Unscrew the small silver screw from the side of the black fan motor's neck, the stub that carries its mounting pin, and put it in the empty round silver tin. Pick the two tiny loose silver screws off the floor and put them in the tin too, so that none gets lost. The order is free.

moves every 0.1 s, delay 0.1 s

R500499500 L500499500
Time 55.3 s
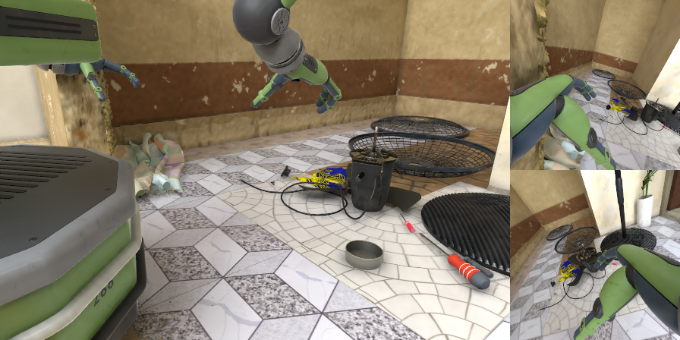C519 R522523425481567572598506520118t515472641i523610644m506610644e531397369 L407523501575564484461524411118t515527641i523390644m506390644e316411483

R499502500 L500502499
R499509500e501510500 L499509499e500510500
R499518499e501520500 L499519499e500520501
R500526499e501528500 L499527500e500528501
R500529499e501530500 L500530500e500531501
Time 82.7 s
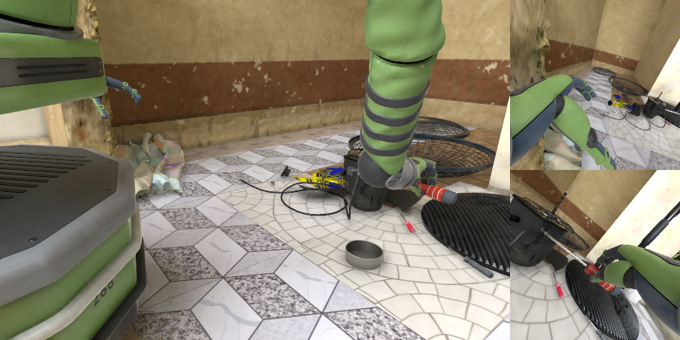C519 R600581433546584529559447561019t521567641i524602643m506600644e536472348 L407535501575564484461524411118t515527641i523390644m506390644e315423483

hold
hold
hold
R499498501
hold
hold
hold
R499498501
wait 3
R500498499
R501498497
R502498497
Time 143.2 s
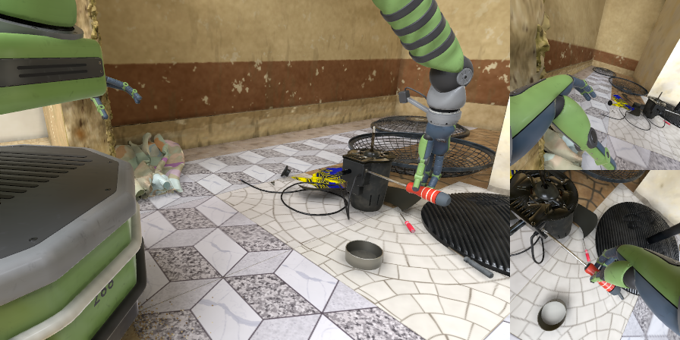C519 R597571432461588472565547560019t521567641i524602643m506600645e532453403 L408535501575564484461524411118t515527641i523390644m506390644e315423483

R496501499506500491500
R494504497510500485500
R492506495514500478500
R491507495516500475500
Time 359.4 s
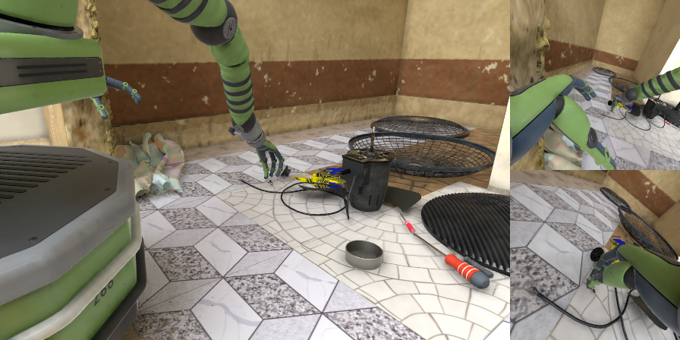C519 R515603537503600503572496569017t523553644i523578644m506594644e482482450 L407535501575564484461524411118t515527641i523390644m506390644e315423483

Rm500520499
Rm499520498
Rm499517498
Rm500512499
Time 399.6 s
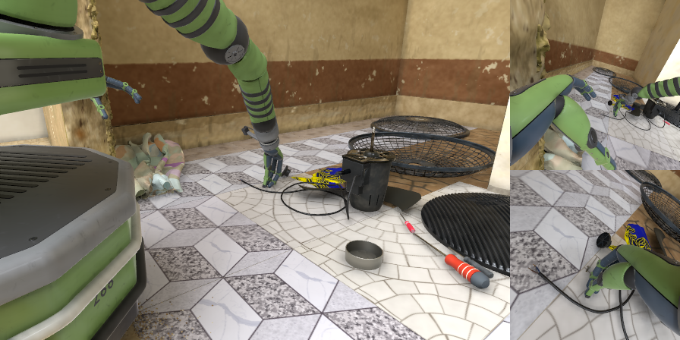C519 R516608531481598491564519575000t520536647i523551644m506549643e489492442 L407535501575564484461524411118t515527641i523390644m506390644e315423483

R500496499
R500495500t500501499m500499500
R500494500t501501499m500497500
R500494500
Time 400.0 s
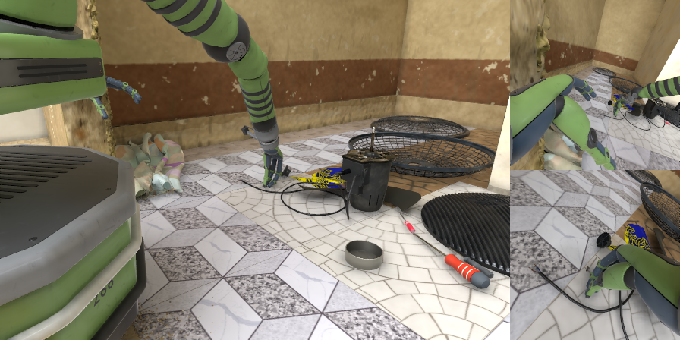C519 R515607531481598491564519575000t519537647i523551644m506550644e490490442 L407535501575564484461524411118t515527641i523390644m506390644e315423483

Rt502502499m501497500
Rt501503499m500498499
Rt500502500m500500499
Rm500501500
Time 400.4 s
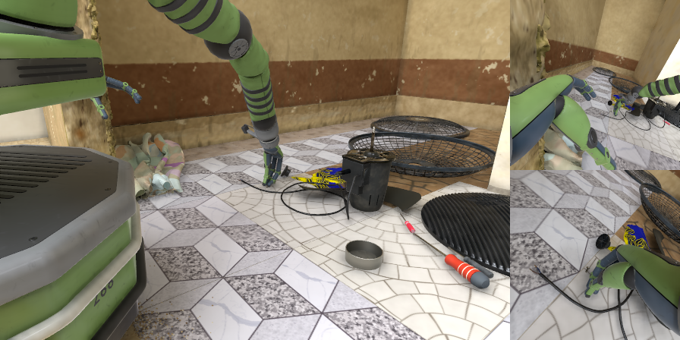C519 R516606531481598491564519575000t520538645i523551644m506547644e491489442 L407535501575564484461524411118t515527641i523390644m506390644e315423483

Rt499500500m500502500
hold
Rt499493501
Rt500494500
hold
Rt500497500
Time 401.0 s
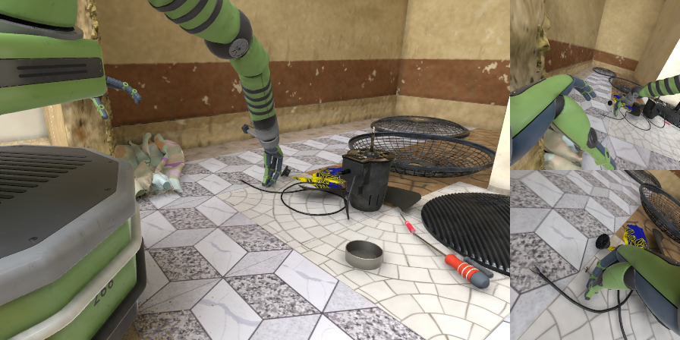C519 R516606531481598491564519575003t519532646i523550644m506549643e491489442 L407535501575564484461524411118t515527641i523390644m506390644e315423483

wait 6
R499499499499512498500
R499499500498525497500
R499499500498535495500
R500499500498532495500
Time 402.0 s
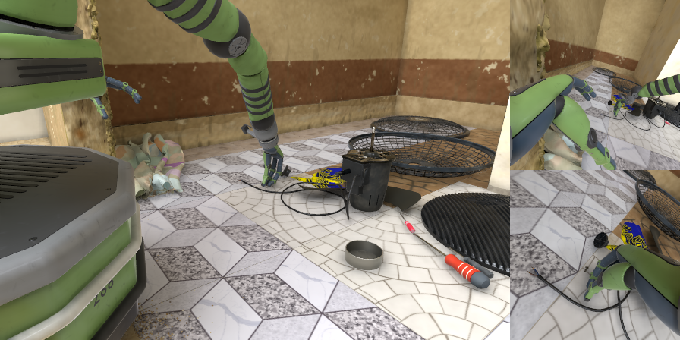C519 R515606531481598492570519569004t519530646i523550644m506549643e489488443 L407535501575564484461524411118t515527641i523390644m506390644e315423483

R500501500499522496500
R500502500
R500502500
R500501500
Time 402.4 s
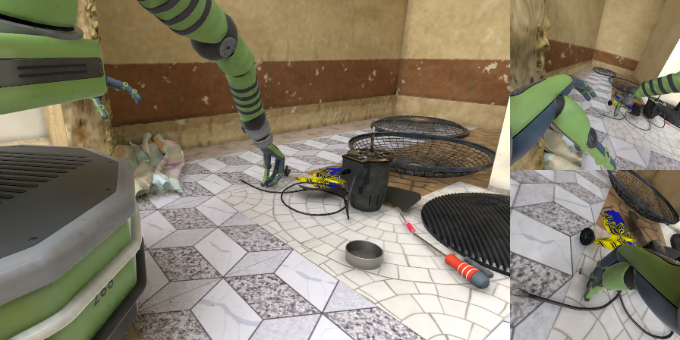C519 R516607531483598496587517546004t519530646i523550644m506549643e482490446 L408535501575564484461524411118t515527641i523390644m506390644e315423483

R499501500
R499501500
hold
hold
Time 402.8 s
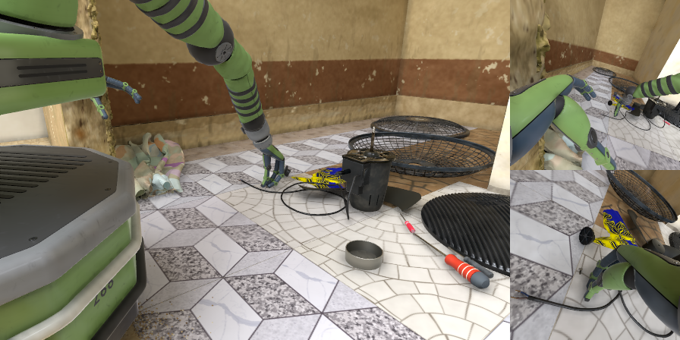C519 R516608531483599496588517545004t519530646i523550644m506549643e481492446 L407535501575564484461524411118t515527641i523390644m506390644e315423483

hold
hold
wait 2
R499499498
hold
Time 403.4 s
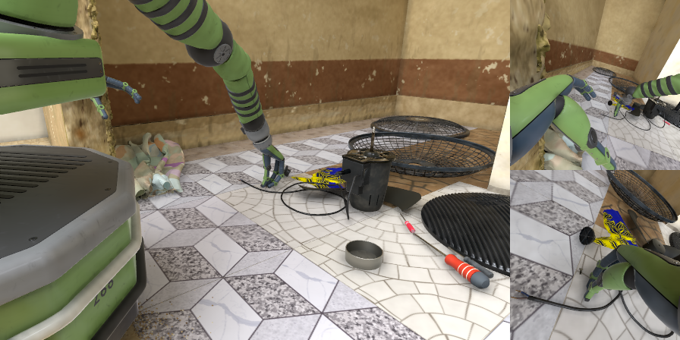C519 R516608531484599496588517545004t519530646i523550644m506549643e480493446 L407535501575564484461524411118t515527641i523390644m506390644e315423483

hold
hold
hold
hold
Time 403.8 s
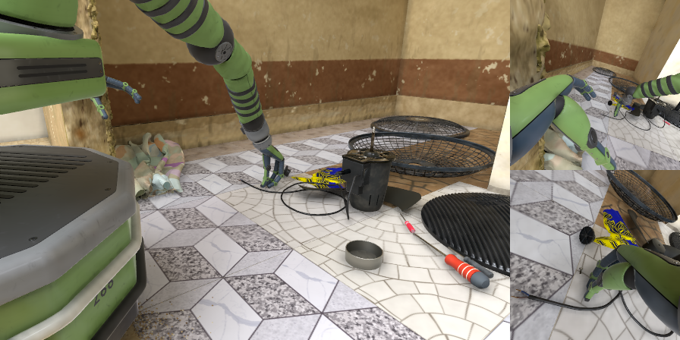C519 R515608531484599496588517545004t519530646i523550644m506549643e481492446 L407535501575564484461524411118t515527641i523390644m506390644e315423483

R500499499
Rt500503500
hold
hold
